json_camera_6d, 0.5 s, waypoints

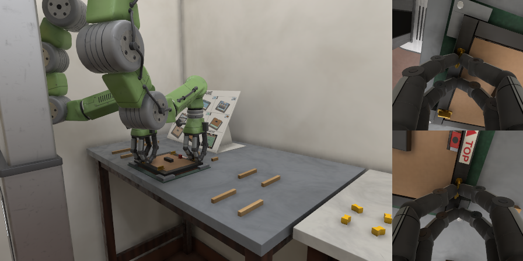R 0 98 953, 2 98 19, 56 -17 81, 0, tips 18 -7 146, 18 7 146, -18 6 146, -18 -4 146. L -186 106 934, 2 98 19, 56 -17 81, 0, tips 19 8 146, 18 -6 146, -18 -5 145, -18 5 145. Base. Camera 1167, -2 -98 -19
{"right": {"position": [0.000, 0.098, 0.953], "rotation": [-0.830, -0.091, 0.551, 0.558, -0.171, 0.812], "gripper": 0.000, "thumb": [0.018, -0.007, 0.146], "index": [0.018, 0.007, 0.146], "middle": [-0.018, 0.006, 0.146], "ring": [-0.018, -0.004, 0.146]}, "left": {"position": [-0.186, 0.106, 0.934], "rotation": [-0.829, -0.093, 0.551, 0.559, -0.171, 0.812], "gripper": 0.000, "thumb": [0.019, 0.008, 0.146], "index": [0.018, -0.006, 0.146], "middle": [-0.018, -0.005, 0.145], "ring": [-0.018, 0.005, 0.145]}, "base": [0.000, 0.000, 0.000]}

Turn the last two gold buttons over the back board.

{"right": {"position": [0.001, 0.097, 0.955], "rotation": [-0.938, -0.046, 0.343, 0.346, -0.188, 0.919], "gripper": 0.000, "thumb": [0.018, 0.018, 0.130], "index": [0.018, -0.032, 0.118], "middle": [-0.018, -0.030, 0.120], "ring": [-0.018, 0.033, 0.118]}, "left": {"position": [-0.183, 0.105, 0.939], "rotation": [-0.938, -0.045, 0.344, 0.346, -0.188, 0.919], "gripper": 0.000, "thumb": [0.019, -0.019, 0.129], "index": [0.018, 0.032, 0.118], "middle": [-0.018, 0.030, 0.119], "ring": [-0.018, -0.029, 0.120]}, "base": [0.000, 0.000, 0.000]}
